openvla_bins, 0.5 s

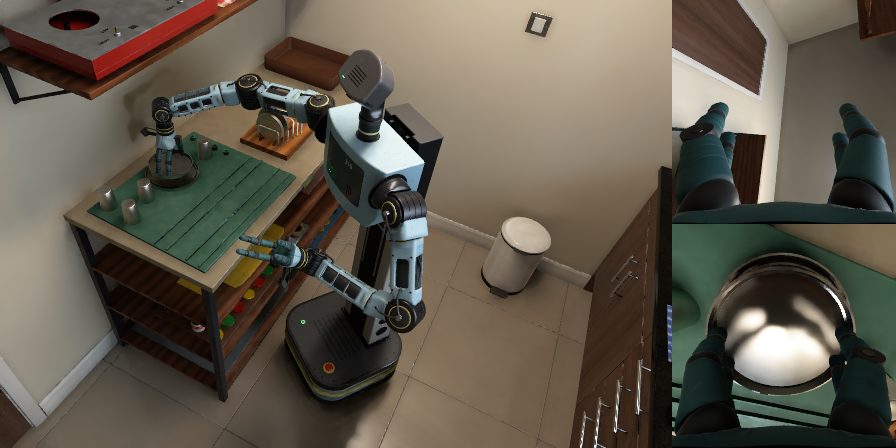R -605 -229 1838, -10 69 72, 16 -70 70, 112, tips 19 -67 131, 19 62 132, -19 62 133, -19 -67 131. L -193 60 1284, -57 -23 -79, 80 7 -60, 112, tips 19 66 131, 19 -66 131, -19 -66 131, -19 66 131. Base. Camera 2128, 10 -69 -72

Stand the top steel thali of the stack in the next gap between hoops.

142 140 118 127 133 132 255 128 130 129 128 129 128 128 130 127 128 128 128 128 128 128 128 128 128 255 128 128 128 128 128 128 128 128 128 128 128 128 128 128 128
